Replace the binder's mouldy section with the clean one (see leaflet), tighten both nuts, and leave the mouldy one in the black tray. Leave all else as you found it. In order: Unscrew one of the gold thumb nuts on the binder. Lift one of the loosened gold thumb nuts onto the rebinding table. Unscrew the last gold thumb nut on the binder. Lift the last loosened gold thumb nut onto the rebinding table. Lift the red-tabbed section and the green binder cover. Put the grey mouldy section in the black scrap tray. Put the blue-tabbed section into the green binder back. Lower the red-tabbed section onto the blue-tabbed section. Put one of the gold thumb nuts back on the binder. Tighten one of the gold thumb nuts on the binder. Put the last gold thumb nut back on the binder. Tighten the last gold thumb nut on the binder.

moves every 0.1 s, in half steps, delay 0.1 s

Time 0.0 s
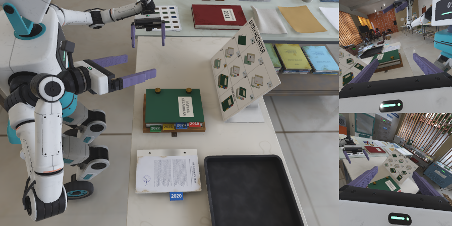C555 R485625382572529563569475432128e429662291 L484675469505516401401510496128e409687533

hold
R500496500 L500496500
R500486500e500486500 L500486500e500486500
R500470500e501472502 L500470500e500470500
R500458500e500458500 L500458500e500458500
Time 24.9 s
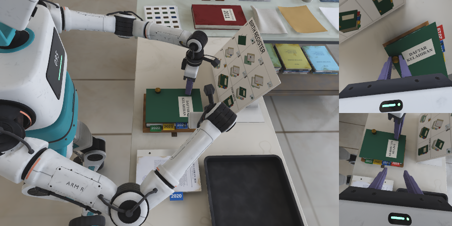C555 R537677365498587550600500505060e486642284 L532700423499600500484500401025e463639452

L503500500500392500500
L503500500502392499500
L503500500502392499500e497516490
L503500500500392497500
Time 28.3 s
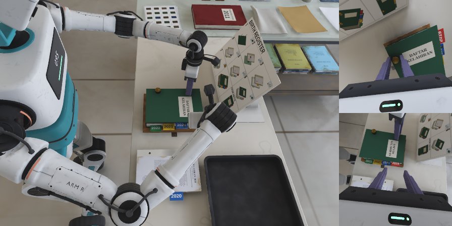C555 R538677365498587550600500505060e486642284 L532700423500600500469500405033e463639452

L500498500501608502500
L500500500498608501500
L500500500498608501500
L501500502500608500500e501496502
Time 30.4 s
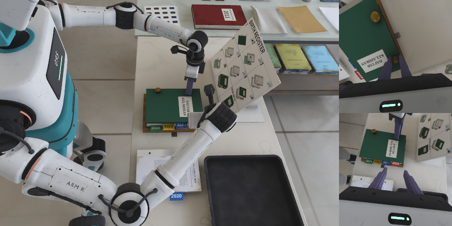C555 R538677365498587550600500505060e486642284 L532700423500600500521500598025e464631455

L500500500500498500493
L500500500500500500504
L500500500500500500500
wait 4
L500500500500454500500e497508500
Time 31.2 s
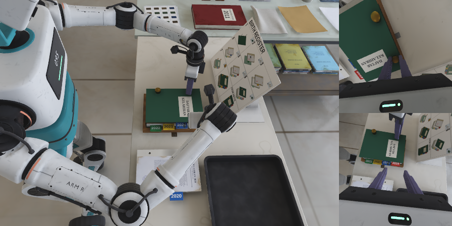C555 R538677365498587550600500505060e486642284 L532700423500600500521500598025e464631455

L500500500500410500500
L500500500499394498500
L500500500499392498500
L500500500500392500500
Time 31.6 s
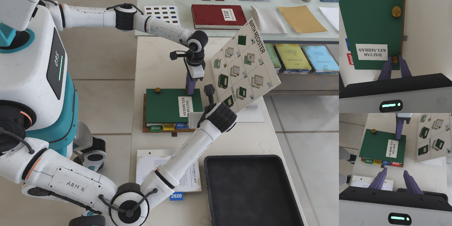C555 R538677365498587550600500505060e486642284 L532700423500600500468500595025e464633455

L500500500500392500500
L500500500499392498500e499512498
L502500499499392498500
L502500499499392498500
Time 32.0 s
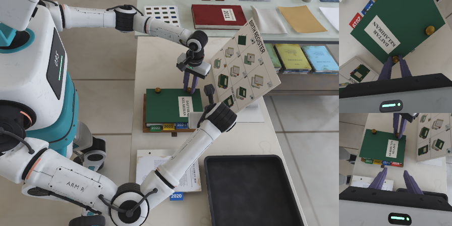C555 R538677365498587550600500505060e486642284 L532700423500600500409500542025e464634454

L502500499499392498500
L502500499499390498500
L502500499500390497500e499516496
L503500498500392497500
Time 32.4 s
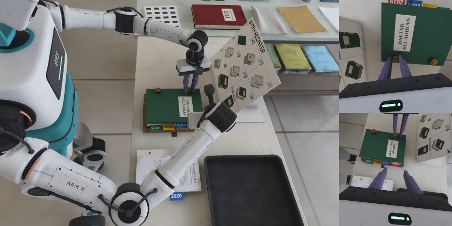C555 R538677365498587550600500505060e486642284 L532700423499600500408499462025e464636454

L503500498500392497500
L504500499500392497500
L504502499500392497500
L504502499500392497500
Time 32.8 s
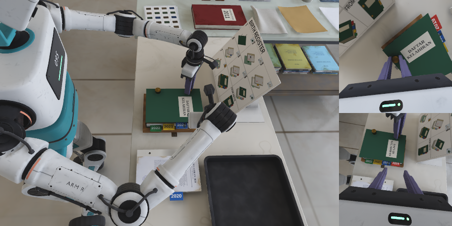C555 R537677365498587550600500505060e486642284 L532700423499600500474499403025e463639452

L504502499502392499500
L503502500502392499500
L503502500500392497500e498518491
L503502500500392497500
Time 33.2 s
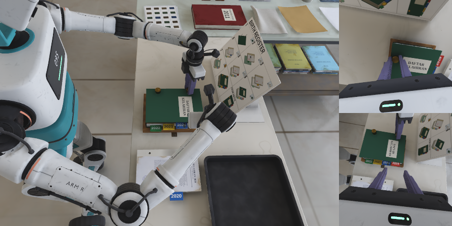C555 R537677365498587550600500505060e486642284 L532700423499600500544500410025e463640451

L503502500499392498500
L503502500499392498500
L503502500500392500500
L503502500502392499500
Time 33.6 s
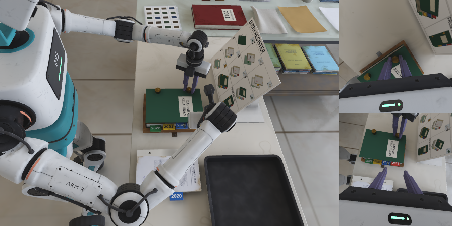C555 R538677365498587550600500505060e486642284 L532700423500600500595500470025e463643449

L503502500502392499500
L501502502499392498500e497518487
L501502502499398498510
L501502502502436499508
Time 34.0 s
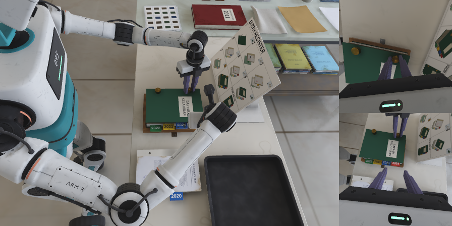C555 R538677365498587550600500505060e486642284 L532700423500600499582501557025e462647446

L501502502502478499500
hold
L500500500
hold
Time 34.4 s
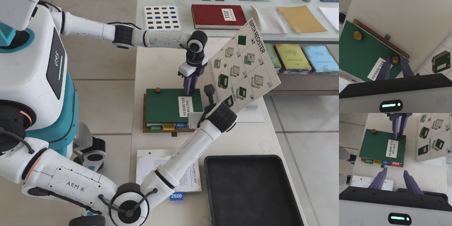C555 R538677365498587550600500505060e486642284 L532700423500600500570500572033e462647446

hold
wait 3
L500500500500544500500
L500500500500590500500
L500498500500608500500
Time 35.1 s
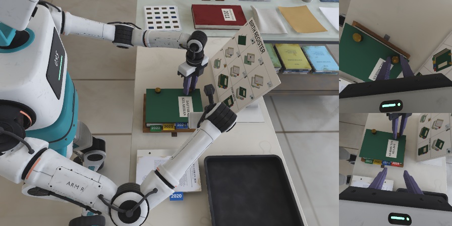C555 R538677365498587550600500505060e486642284 L532700423500600500579500562033e462647446

L500500500501608502500
L500500500501608502500
L502500499498608501500
L500500500498608501500
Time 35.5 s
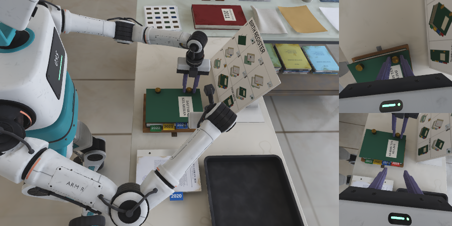C555 R538677365498587550600500505060e485642284 L532700423500600501599500485033e463643449

L500500503500608500500e501494507
L501500502500608500500
L500500500500608500500
L500500500500608500500
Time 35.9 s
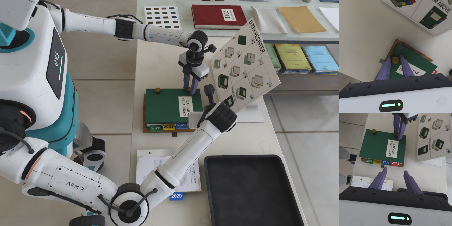C555 R538677365498587550600500505060e485642284 L532700423500600500557500418033e463641451

L500500500500608500500
L500500500500608500500
L500500500498608501500
L500498500498608501500
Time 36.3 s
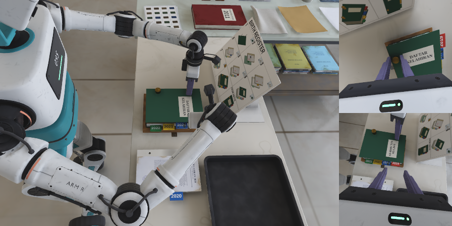C555 R538677365498587550600500505060e485642284 L532700423500600500469500405033e463638453

L500498500500608500500
L500500500500608500500e501496502
L500500500500608500500
L500502500501608502500
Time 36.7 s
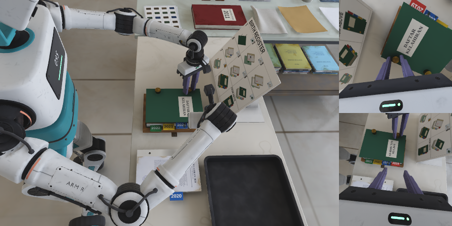C555 R538677365498587550600500505060e485642284 L532700423500600500410500457033e463636454

L500500500501608502500
L500500500500608500500
L500500500500608500500
L501500502500608500500
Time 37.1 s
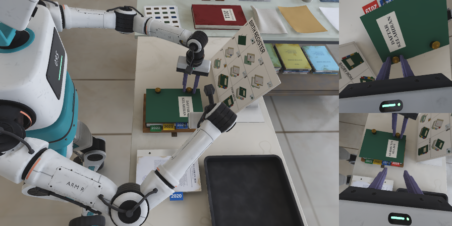C555 R538677365498587550600500505060e486642284 L532700423500600500404500527033e464635454

L500498500500608500500
L498500501501608502500
L499500498501608502500
L502500499500608500500e502500499
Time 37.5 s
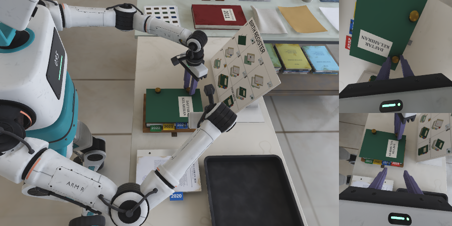C555 R538677365498587550600500505060e486642284 L532700423500600500454500589033e464632455

L502500499500600500500
L500500500501562502500
L500498500500522500500
L500500500500504500500
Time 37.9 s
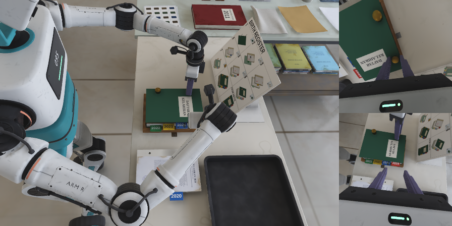C555 R538677365498587550600500505060e486642284 L532700423500600500519500598033e464632455

L498502501500500500487
hold
L500500500
hold
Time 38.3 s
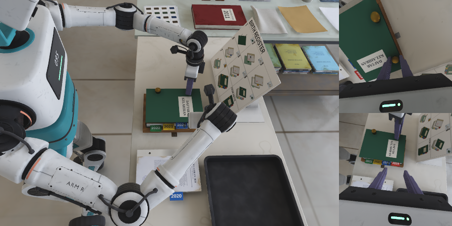C555 R538677365498587550600500505060e486642284 L532700423500600500521500598026e464632455

hold
L501500502500500500493
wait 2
L501500502500454500500
L501500502500410500500
L501500502500392500500
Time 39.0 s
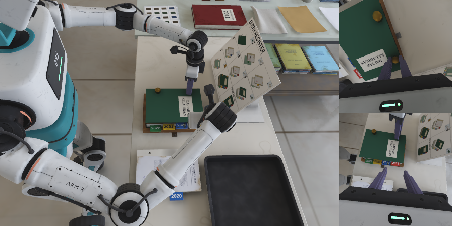C555 R538677365498587550600500505060e486642284 L532700423500600500508500600025e464632455

L501500502500390500500
L500500500499390498500
L500500500499390498500
L500500500500392500500
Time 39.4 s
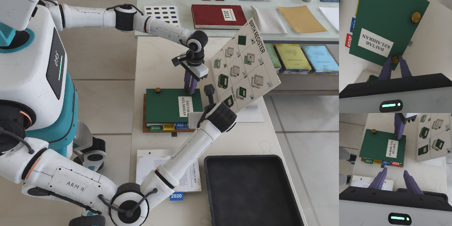C555 R538677365498587550600500505060e486642284 L532700423500600500433500574026e464633455

L502500499500392500500e498512494
L502500499500392500500
L502500499499392498500
L502500499499392498500
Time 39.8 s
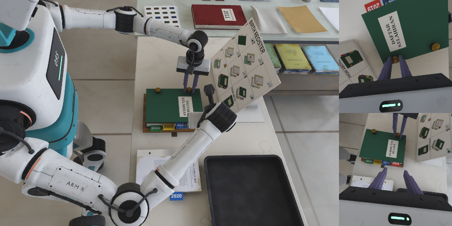C555 R537677365498587550600500505060e486642284 L532700423499600500400499502025e464635454

L502500499500392500500
L502500499502390499500
L502500499500390497500e496518495
L503500500500392497500
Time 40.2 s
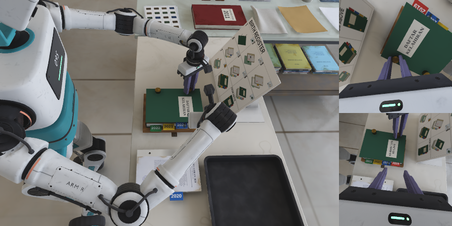C555 R537677365498587550600500505060e486642284 L532700423499600500430499428025e464637453

L503500500499392498500
L503500500499392498500
L503498500502392499500
L503498500502392499500
